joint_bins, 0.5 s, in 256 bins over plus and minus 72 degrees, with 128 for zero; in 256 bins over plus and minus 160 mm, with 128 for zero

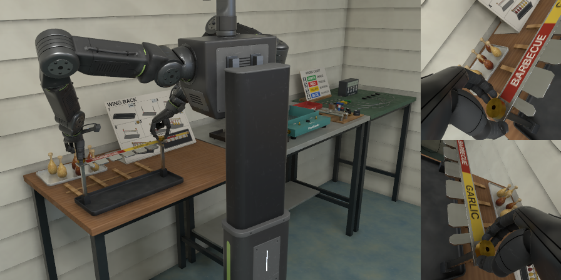R joints 108 1 -138 113 23 -29 104, 394 85 1041, 0 0 -100, 53 85 0, 20, tips 13 23 104, 20 55 105, 5 56 105, -8 33 49, -18 34 44. L joints 26 108 -72 123 44 -9 42, 333 424 1039, -1 -1 -100, -97 24 1, 36, tips 12 -15 105, 20 -63 105, 5 -64 106, -8 -34 55, -18 -33 50. Torso joints 908. Base. Camera -998 740 1534, 80 -51 -32, -54 -84 -2

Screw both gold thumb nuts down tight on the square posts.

103 129 155 127 156 58 148 16 128 128 128 128 128 128 128 128 128 127 129 127 128 128 128 156 121 105 143 92 71 206 114 128 128 128 128 128 128 128 128 128 128 128 128 128 128 128 128 128 128 128
